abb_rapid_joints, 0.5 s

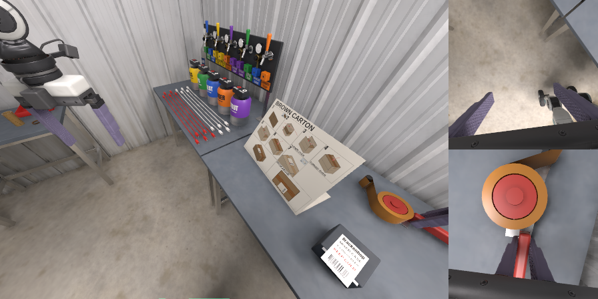R joints 52 75 -84 36 121 -64 -87, 346 -716 782, 13 10 -99, 61 -79 0, 22. L joints 95 61 -74 94 94 -110 35, 460 359 1083, 0 1 -100, 0 -100 -1, 128. Torso joints 393. Base. Head 0 46. Camera 151 -1 1363, 70 0 -72, 0 -100 0
T_ROB_R: MoveAbsJ [52.0,75.4,-83.7,36.1,121.1,-63.9,-86.5], vmax, fine, tool0;
T_ROB_R: g_MoveTo 21.8;
T_ROB_L: MoveAbsJ [94.9,60.7,-73.8,94.4,93.9,-110.4,35.0], vmax, fine, tool0;
T_ROB_L: g_MoveTo 127.7;
Set_torso [392.5];
Set_base [0.0,0.0,0.0];
Set_head [-0.1,45.7];

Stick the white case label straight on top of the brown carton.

T_ROB_R: MoveAbsJ [51.9,75.5,-83.6,36.1,121.5,-64.1,-86.8], vmax, fine, tool0;
T_ROB_R: g_MoveTo 59.8;
T_ROB_L: g_MoveTo 128.0;
